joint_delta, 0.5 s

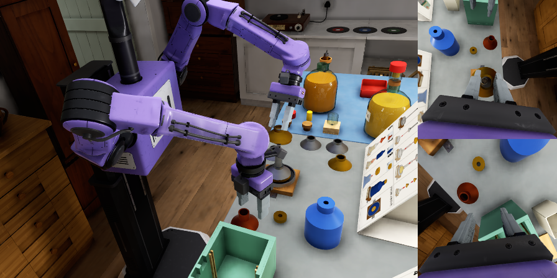R joints 151 33 24 113 113 69 -39, 464 -230 149, 0 0 -100, 84 -54 0, 57. L joints 152 -9 8 90 64 -83 90, 496 37 232, -17 -52 -84, -95 32 0, 30. Torso joints 694. Base. Camera 594 -819 768, -30 78 -55, 95 29 -11

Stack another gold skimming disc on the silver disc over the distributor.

L468497498508498533464490 B500500500
